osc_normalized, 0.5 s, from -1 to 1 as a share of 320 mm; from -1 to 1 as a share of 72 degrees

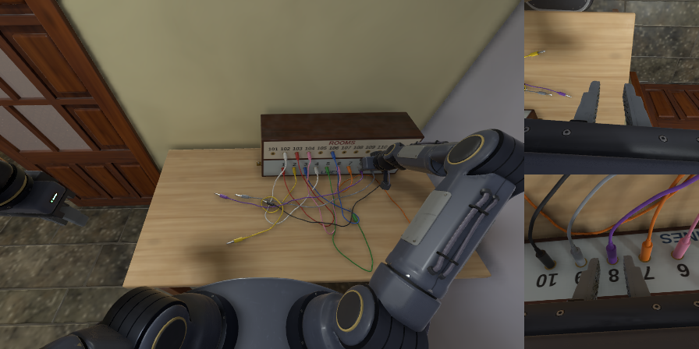R 610 -428 94, 50 1 -86, -3 100 0, 28. L 236 384 383, 11 0 -99, 4 100 1, 28. Base. Head 0 52. Camera 47 0 773, 61 0 -79, 0 -100 0

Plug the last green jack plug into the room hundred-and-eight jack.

[-0.169, 0.021, 0.335, 0.000, 0.030, 0.015, 0.48, 0.000, 0.000, 0.000, 0.000, 0.000, 0.000, 0.49, 0.000, 0.000, 0.000, 0.000, 0.000]
